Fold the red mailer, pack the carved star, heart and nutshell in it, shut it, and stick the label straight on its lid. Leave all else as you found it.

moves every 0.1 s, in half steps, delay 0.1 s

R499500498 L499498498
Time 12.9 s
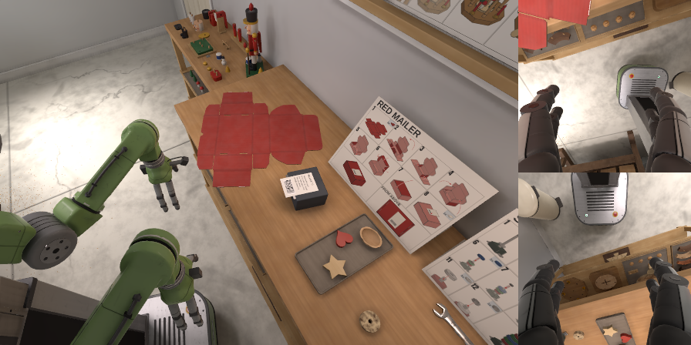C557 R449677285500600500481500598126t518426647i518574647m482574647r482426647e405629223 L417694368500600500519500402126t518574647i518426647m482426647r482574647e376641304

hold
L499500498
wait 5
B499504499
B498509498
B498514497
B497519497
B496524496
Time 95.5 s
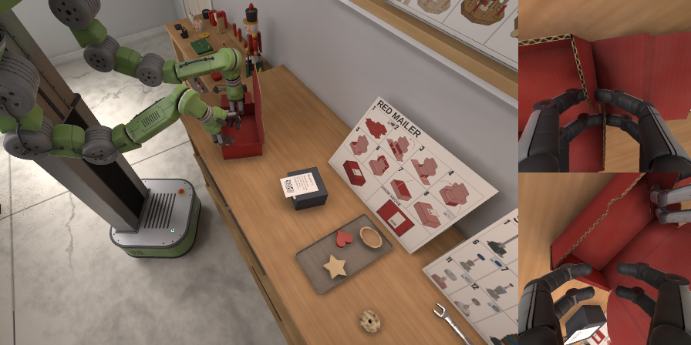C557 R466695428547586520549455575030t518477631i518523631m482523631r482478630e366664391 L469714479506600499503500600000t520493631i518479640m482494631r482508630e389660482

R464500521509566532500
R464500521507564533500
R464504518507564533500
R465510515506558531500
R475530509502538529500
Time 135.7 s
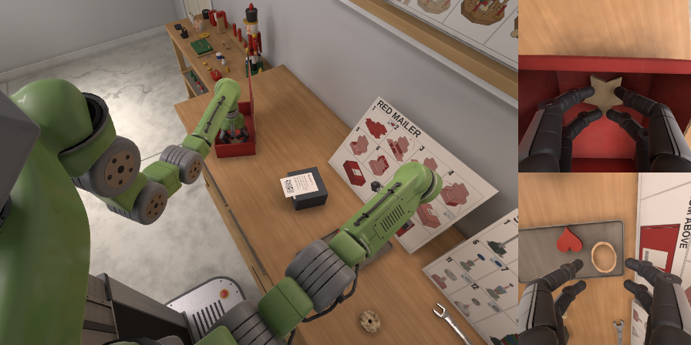C557 R580697330500600500590500543060t519462646i518538647m482537647r482462647e519633281 L466714436500600501400500492027t518521646i518478645m482489642r482511642e436658365

R497546499500482500500 Lt500514501i500488502m500477504r500523504
R498542501502486499500 L497502495t500515501i500485502r500523504
R497534499502492499500 L495488496t500516502r500511501
R497526499 L496466498t500509501i500496500
R498520497 L496442498t500501500
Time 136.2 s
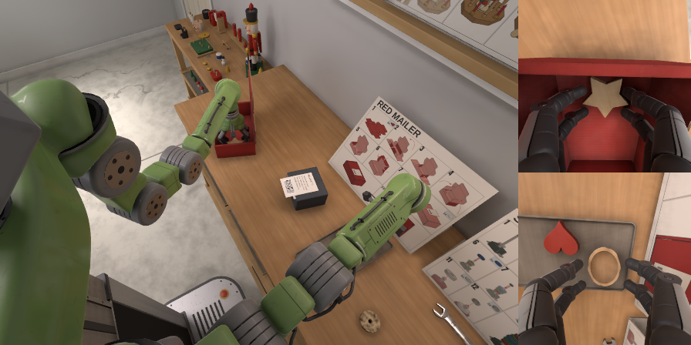C557 R579708330500600500584500555060t519462646i518538647m482537647r482462647e519637282 L466715435499600500400499492051t518533646i518466647m482467647r482534647e436658364

R499518494 L495420496t500497500i500501500
R499518494 L495406496
R498510497 L494414497
L493434495
L494464497
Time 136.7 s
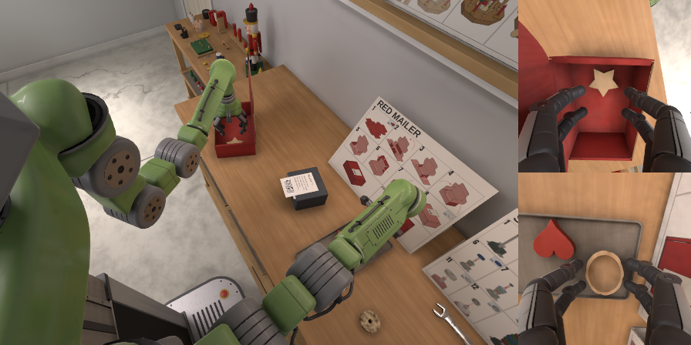C557 R579714330500600500583500555060t519462646i518538647m482537647r482462647e520638282 L465694435500600501400500492054t518535647i518465647m482466647r482535647e436649365

L496486498
L499496498
hold
hold
hold
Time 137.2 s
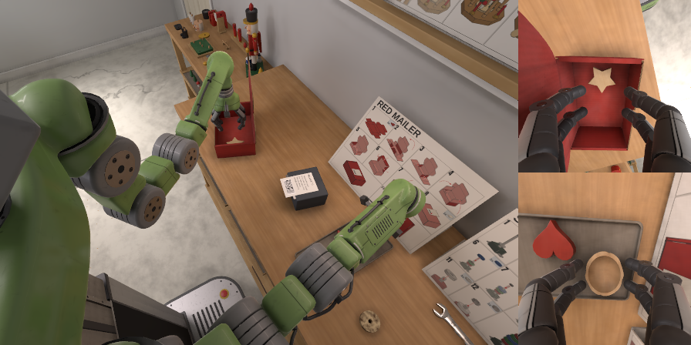C557 R579714330500600500583500555060t519462646i518538647m482537647r482462647e520639282 L464690435500600500400500492054t518535647i518465647m482466647r482535647e436647365

R500498496 L500498496
R501498493 L502496492
hold
hold
hold
Rt500503500i500497500m500497500r500503500 Lt500497500i500503500m500503500r500497500
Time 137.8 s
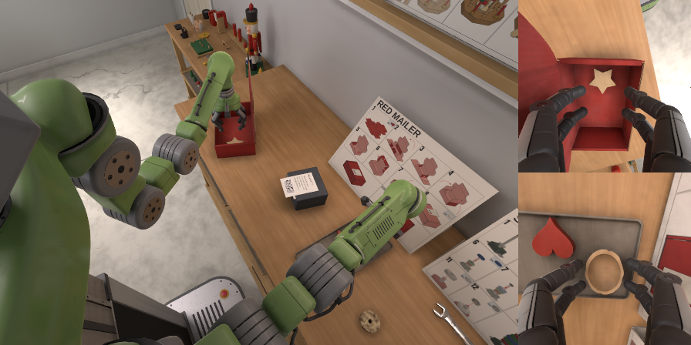C557 R580714330500600500583500555060t519462646i518538647m482537647r482462647e520639281 L464690434500600500400500492054t518535647i518465647m482466647r482535647e436646365

Rt500505500i500495500m500495500r500505500 Lt500498500
Rt500505500i500495500m500495500r500505500 Lt500494499i500509498m500509498r500491498
Rt500505500i500495500m500495500r500505500 Lt500499500i500501500m500501500r500499500
Rt500505500i500495500m500495500r500505500 Lt500495499i500506499m500506499r500494499
Rt500499500i500499500m500495500r500505500 Lt500500501i500498501m500498501r500502501
Rt500501500i500498500m500499500r500501500
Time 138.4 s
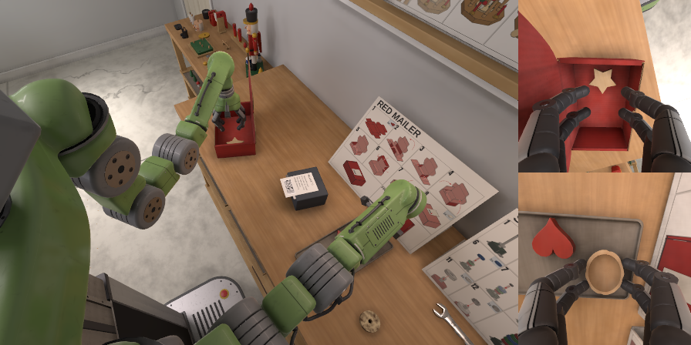C557 R580714330500600500583500555049t519468647i518533647m482532647r482468647e520639281 L464690434500600500400500492044t518530646i518470646m482471646r482530646e436646365

Rt500505499i500492499m500493499r500506499
Rt500511498i500486497m500488497r500512497 Lt500501500m500498500r500501500
Rt500512497i500483496m500484496r500516496
R498496497 L498496497503502501500
R498484497 L491480496514506508500
R498466497 L483460494528508516500
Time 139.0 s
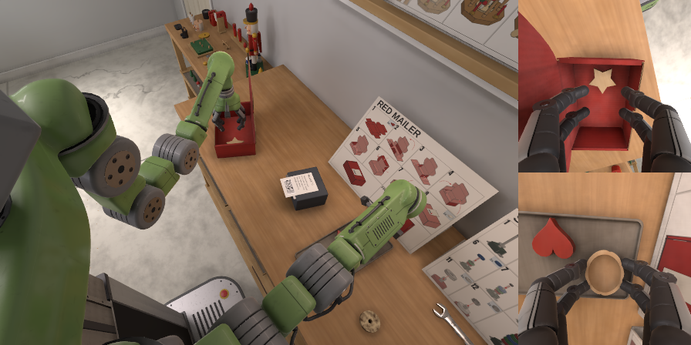C557 R580714330500600500583500555046t519469646i518531647m482530646r482470646e520639281 L464690434500600501400500492046t518531647i518469647m482469647r482531647e436647365

R498444497 L476442491541510523500
R499430489 L474430487548514528500
R503424468500502500500 L478420478549514530500
R507430443 L486416464549514530500
R509448423498504501500 L500420447546518529500
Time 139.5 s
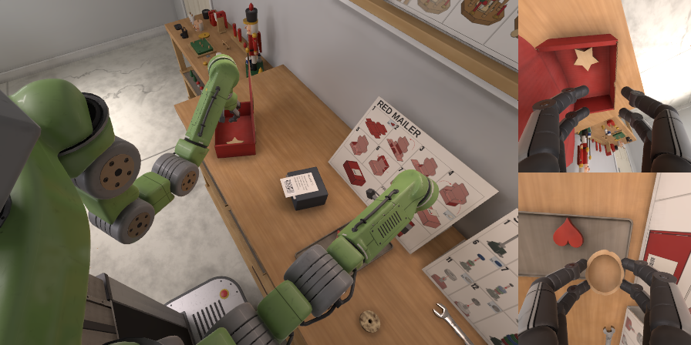C557 R580699327501600501584499555046t519469646i518531647m482530646r482471646e518635279 L458673433481591538402480499046t518531647i518469647m482469647r482531647e435654351

R511468411499506503500 L512426433542520529500
R513478405499506503500 L525434423535522529500
R515480404498506501500 L537446419527522526500
R514480407498506501500 L549462421518522520500
R512480408 L560478424509524516500
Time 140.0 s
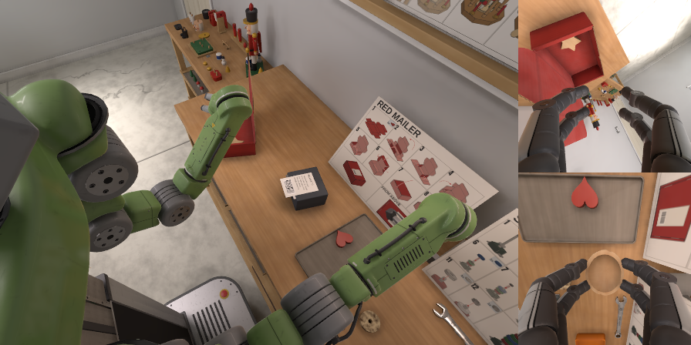C557 R583689304501600501586499551046t519469646i518531647m482530646r482471646e516636266 L463653416473564572411456506046t518531647i518469647m482469647r482531647e432662335

R512480408498504501500e502510460 L571496430501524513500
R514480411498506501500e504510463 L578510435492522509500
R512484424500506500500 L586522437484522504500e537494497
R508486440 L592530436477524504500e538484499
R502494467498502501500 L596538434471524502500
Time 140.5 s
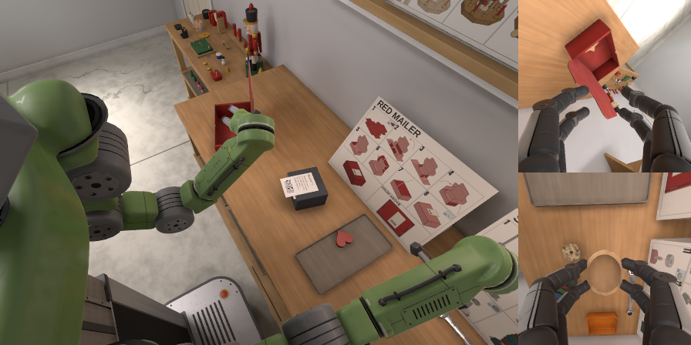C557 R587684281501600501588499547046t519469646i518531647m482530646r482471646e515638255 L483653397483563576419448525046t518531647i518469647m482469647r482531647e436662331

L594540430467520503500
L589548426464518505500
L585548424461518504500
R497498499 L581552419460516502500
L580554418461514504500
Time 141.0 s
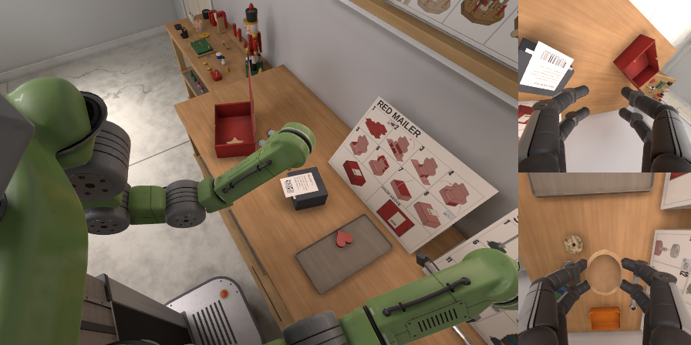C557 R588684276500600500589500546046t519469646i518531647m482530646r482471646e515637253 L508665378492582557428456554046t518531647i518469647m482469647r482531647e446651330

L577556417461514504500
L573560415461514504500
L572560416464514505500
L573560417465514504500
L575556418468516500500
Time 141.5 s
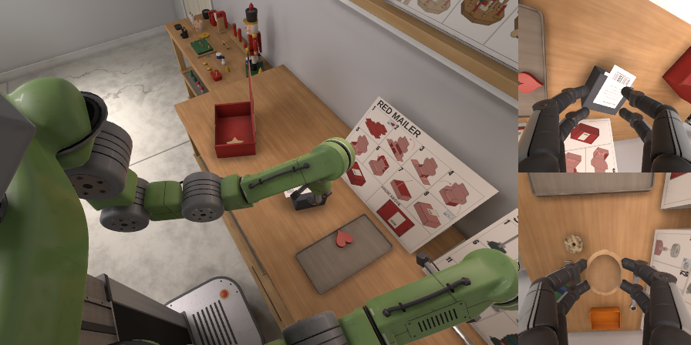C557 R588684276500600500589500546046t519469646i518531647m482530646r482471646e515637253 L529681354492596527438474574046t518531647i518469647m482469647r482531647e460643329

L578554419470518496500
L583548423475522493500
L582540430479522491500
L570530444483518491500
L552520461488514491500
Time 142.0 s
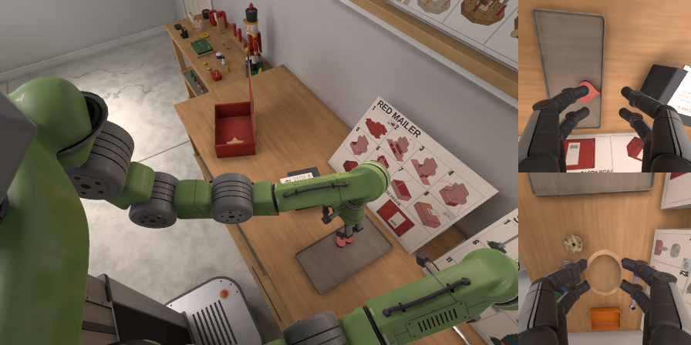C557 R588684276500600500589500546046t519469646i518531647m482530646r482471646e515637253 L551695333495600505452493587046t518531647i518469647m482469647r482531647e477642327

L528510480493508492500
hold
hold
L496498500
hold
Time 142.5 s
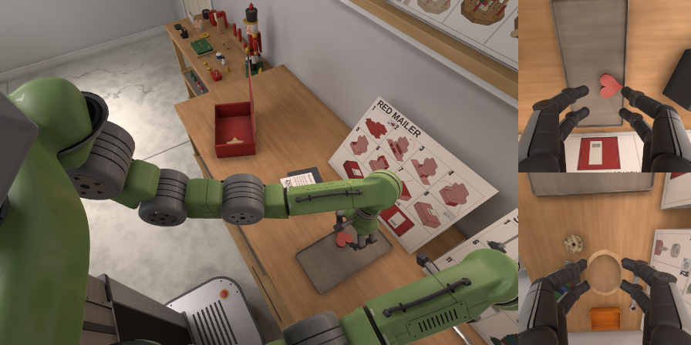C557 R588684276500600500589500546046t519469646i518531647m482530646r482471646e515637253 L559698327499600500458499591046t518531647i518469647m482469647r482531647e482641326

hold
R498498501 L497500502
R498498504
L495498503
hold
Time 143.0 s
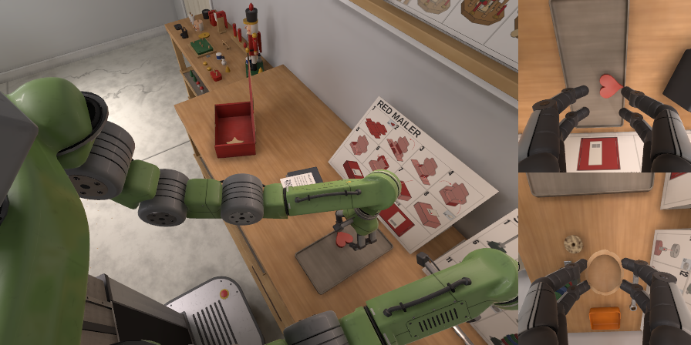C557 R588684277500600500589500546046t519469646i518531647m482530646r482471646e515637253 L559698328500600500458500591046t518531647i518469647m482469647r482531647e482641326

hold
hold
L497522502
L498544504500498500500
L498554504
L498552504
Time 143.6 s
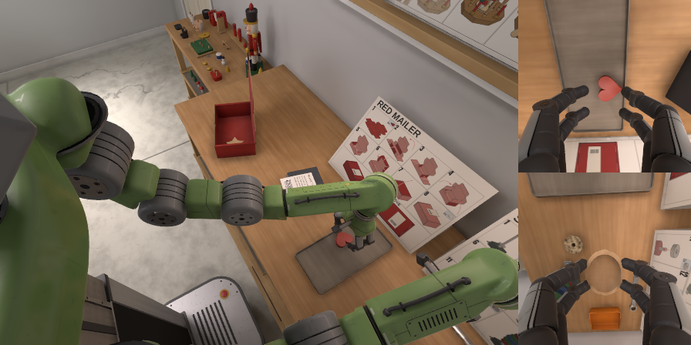C557 R588684277500600500589500546046t519469646i518531647m482530646r482471646e515637254 L559703328499600500457500590046t518531647i518469647m482469647r482531647e482643326

L495544503
L496532500
L497524499
L499520498
L497512499
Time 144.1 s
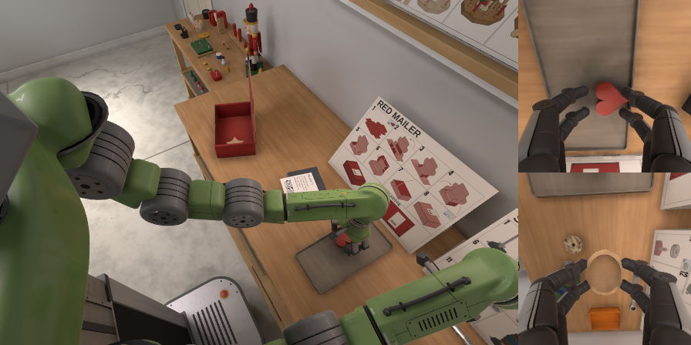C557 R588684277500600500589500546046t519469646i518531647m482530646r482471646e515637254 L559714328499600500457500590046t518531647i518469647m482469647r482531647e482646326

hold
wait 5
L496498500
hold
hold
hold
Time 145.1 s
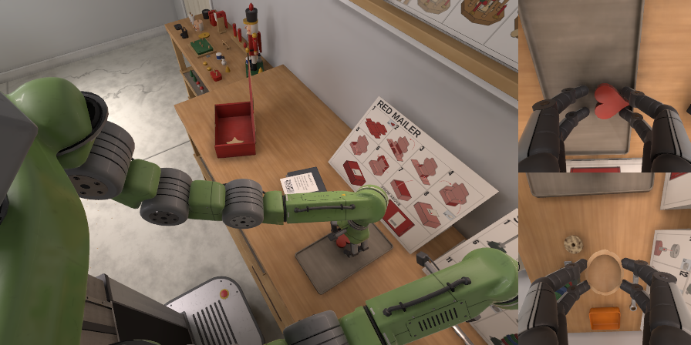C557 R588684277500600500589500546046t519469646i518531647m482530646r482471646e515637254 L559716328500600500457500590046t518531647i518469647m482469647r482531647e482647326

Lt500494500i500505500m500505500r500495500
hold
Lt500494500i500505500m500505500r500495500
Lt500494500i500505500m500505500r500495500
Lt500494500i500505500m500505500r500495500
Lt500498499i500502499m500502499r500498499
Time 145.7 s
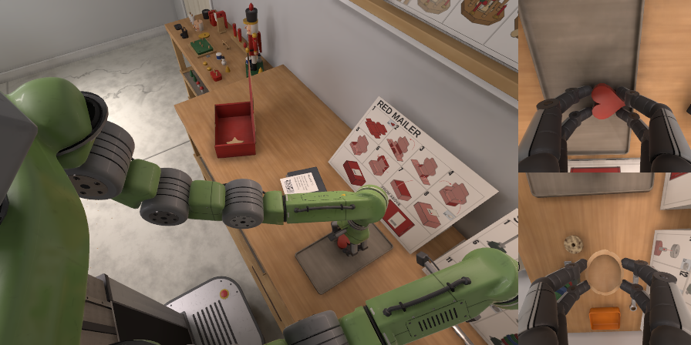C557 R588684277500600500589500546046t519469646i518531647m482530646r482471646e515637254 L559716328500600500457500590034t518524647i518474647m482474647r482526647e482647326

Lt500495498i500508498m500507498r500493498
Lt500492497i500514496m500513496r500487496
Lt500489496i500516495m500516495r500485495
hold
L497490502m500514496r500486496
L497476502
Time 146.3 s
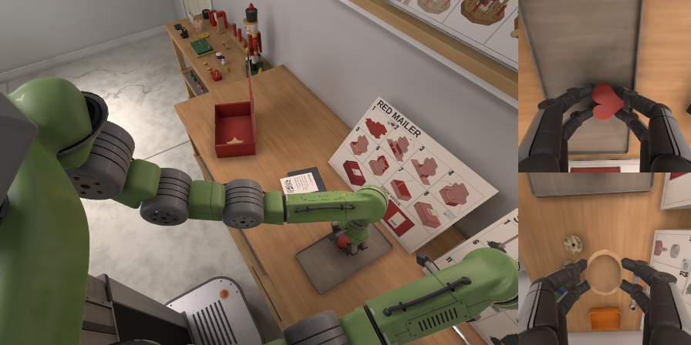C557 R588684277500600500589500546046t519469646i518531647m482530646r482471646e515637254 L559716328500600500457500590030t519522646i518476646m482476646r482524646e482647326

L497456499
L497436499500498500500
L487424501500488500500
L468420500500470500500
L452436500500452500500
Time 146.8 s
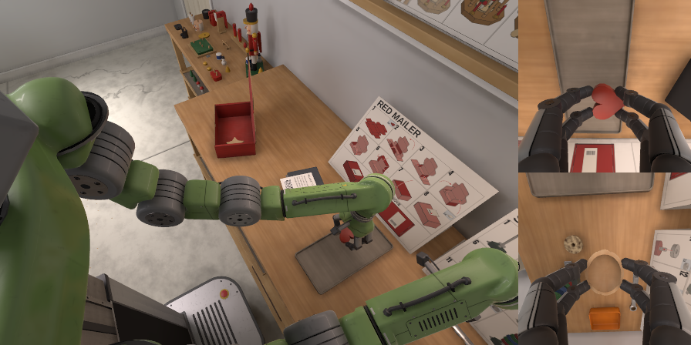C557 R588684277500600500589500546046t519469646i518531647m482530646r482471646e515637254 L557701328500600500451500587030t519522646i518476646m482477646r482524646e480643326

L440462500498438501500
L436482500499432503500
L434488501499430503500
L434488501499430503500
L434488501499430503500
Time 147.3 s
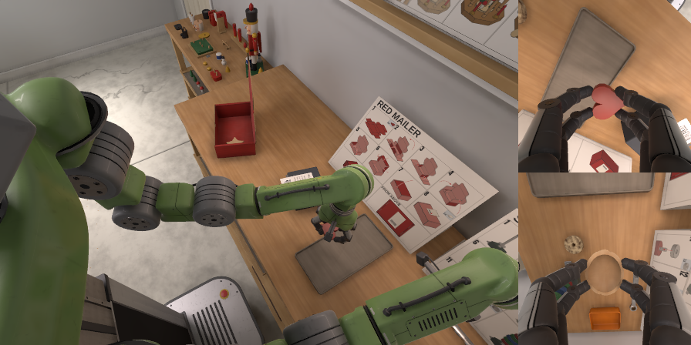C557 R588684277500600500589500546046t519469646i518531647m482530646r482471646e515637254 L541693328501600500411501545030t519522646i518476646m482477646r482524646e466643326

L434488501499430503500
Re503502501 L433488499499430503500e447496500
L436488500499430503500e449510499
L438488501499432503500e453516499
L444490499499442503500e459512500
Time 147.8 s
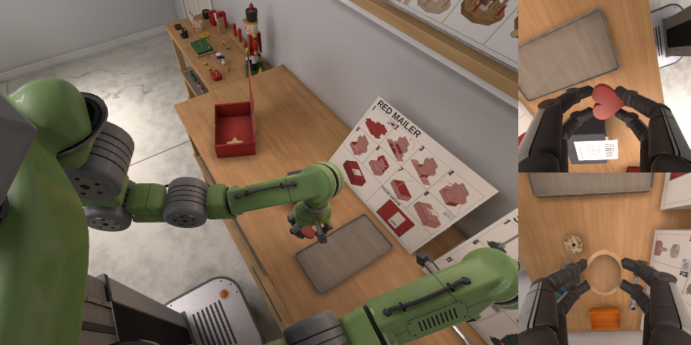C557 R588684277500600500589500546046t519469646i518531647m482530646r482471646e516637254 L524689328501600500402501482030t519522646i518476646m482477646r482524646e450643326

L456494500499454503500e468506500
Ri501484496m501486497r501514497 L472496500501470502500e482504501
Ri501484496m501486497r501514497 L487498501
Ri501484496m501486497r501514497
Ri501484496m501486497r501514497 L497500499498500501500
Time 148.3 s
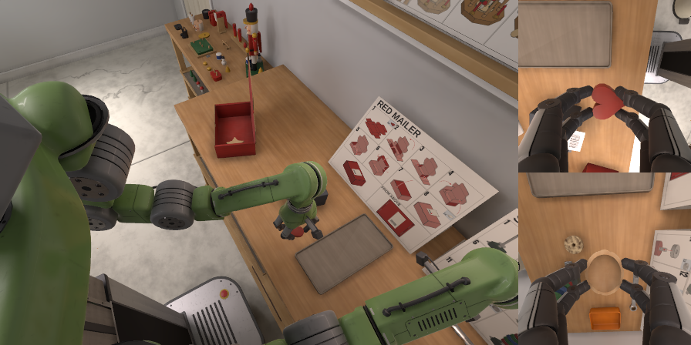C557 R588684277500600500589500546046t519469646i518531647m482530646r482471646e516638254 L517688328500600501411501454030t519522646i518476646m482477646r482524646e442645325

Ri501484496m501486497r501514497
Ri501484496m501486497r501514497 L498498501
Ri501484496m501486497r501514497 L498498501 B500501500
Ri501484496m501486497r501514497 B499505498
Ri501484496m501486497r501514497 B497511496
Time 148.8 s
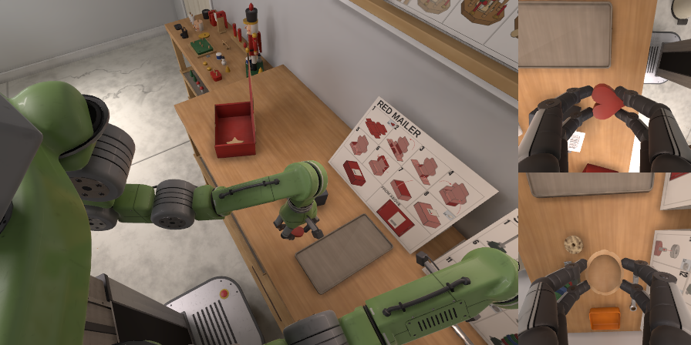C557 R588684277500600500589500546046t519469646i518531647m482530646r482471646e516638254 L517688328500600500411500454030t519522646i518476646m482477646r482524646e442645326

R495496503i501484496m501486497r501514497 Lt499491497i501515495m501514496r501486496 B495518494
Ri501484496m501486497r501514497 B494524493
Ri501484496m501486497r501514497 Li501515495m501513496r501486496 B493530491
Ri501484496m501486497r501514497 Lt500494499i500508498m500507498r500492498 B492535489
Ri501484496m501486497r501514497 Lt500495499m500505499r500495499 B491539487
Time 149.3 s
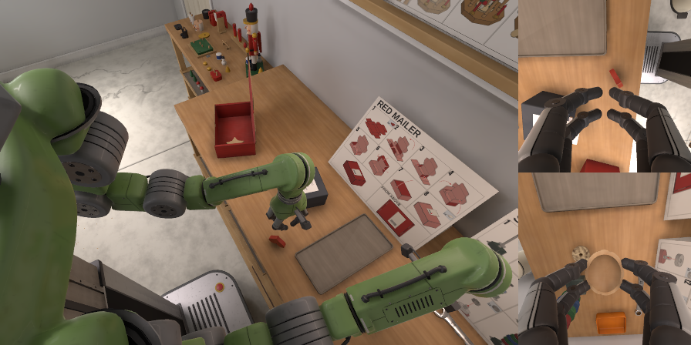C557 R579683282500600500590500544046t519469646i518531647m482530646r482471646e508638260 L510688335500600500410500457007t518513643i518490642m482489642r482511642e436645334

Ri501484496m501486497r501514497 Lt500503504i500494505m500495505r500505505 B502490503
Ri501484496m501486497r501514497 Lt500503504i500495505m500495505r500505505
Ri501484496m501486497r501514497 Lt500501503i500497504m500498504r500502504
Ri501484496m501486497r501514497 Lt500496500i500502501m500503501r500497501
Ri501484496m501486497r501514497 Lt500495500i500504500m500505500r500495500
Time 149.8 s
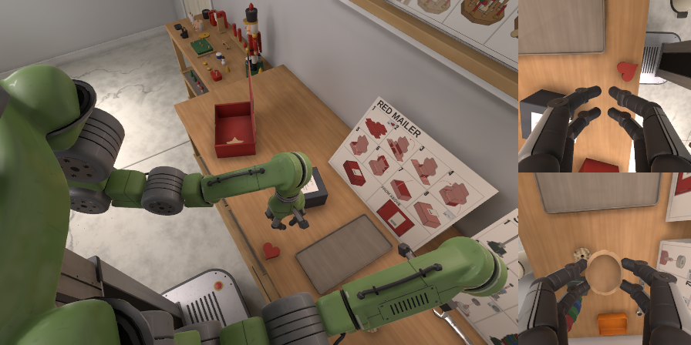C557 R579684281500600500590500544046t519469646i518531647m482530646r482471646e507638261 L509688334500600500410500456010t518513647i518487646m482487647r482513647e436644334

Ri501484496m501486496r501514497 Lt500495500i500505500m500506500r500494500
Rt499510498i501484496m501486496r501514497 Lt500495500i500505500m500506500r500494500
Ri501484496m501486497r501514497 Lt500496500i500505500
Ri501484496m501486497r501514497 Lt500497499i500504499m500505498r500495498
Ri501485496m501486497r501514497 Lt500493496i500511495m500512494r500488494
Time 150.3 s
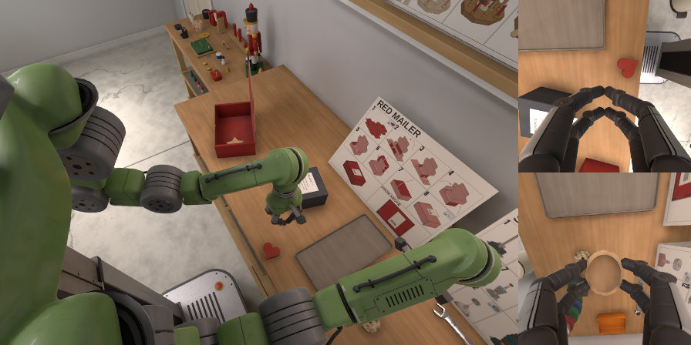C557 R578682284501600499590499544046t518469646i518531647m482529646r482470646e507638261 L508688337500600499410500456000t518506647i518493647m482493648r482507648e435645335

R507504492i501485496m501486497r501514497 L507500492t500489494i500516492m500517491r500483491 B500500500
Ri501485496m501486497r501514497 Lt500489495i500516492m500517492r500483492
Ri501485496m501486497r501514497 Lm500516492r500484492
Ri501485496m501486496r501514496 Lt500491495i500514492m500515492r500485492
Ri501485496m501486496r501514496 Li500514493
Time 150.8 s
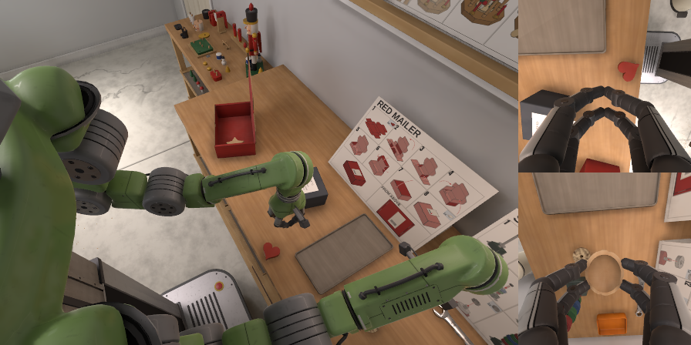C557 R580683282500600500590500544046t518469646i518531646m482529646r482470646e507637261 L510688335500600500410500456000t518505646i518494646m482495647r482505647e435645335

Ri501485496m501486496r501514496 L497502495500496500500t500493496i500512494m500513493r500487493
Ri501485497m501486497r501514497 L493510488500486500500t500504499i500500498m500500497r500500497e495510499
Ri501485497m501486497r501514497 L486518483500478500500t500520501i500482501m500482500r500518500
Ri501485496m501486497r501514497 L480522481500474500500t500524501i500472501m500472501r500528501
L477522481500472500500t500522501
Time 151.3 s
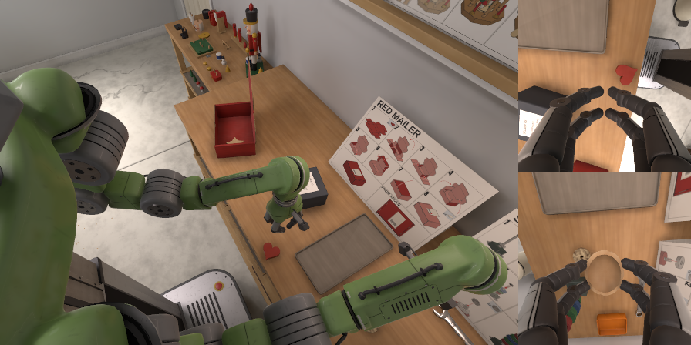C557 R580684282500600500590500544046t518469646i518531646m482529646r482470646e507638261 L508691333500600500416500446015t518517646i518486646m482486646r482514646e433646334

L477522481500470500500i500486500m500486500r500514500
L479524480500472500500i500496500
L481524479500472500500t500501500m500499500r500501500
L481522479500470500500t500499500
L479522480500472500500
